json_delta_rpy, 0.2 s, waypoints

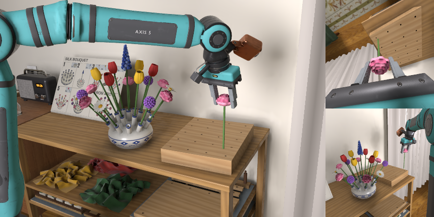R 638 366 236, 12 28 -95, -90 43 1, 50. Base. Camera 740 -611 570, -28 90 -34, 96 28 -6

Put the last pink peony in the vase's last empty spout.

{"arm": {"position": {"x": -51.6, "y": -11.3, "z": 40.3}, "rotation": {"roll": 4.8, "pitch": 1.4, "yaw": 1.1}, "grip": 0.37}}
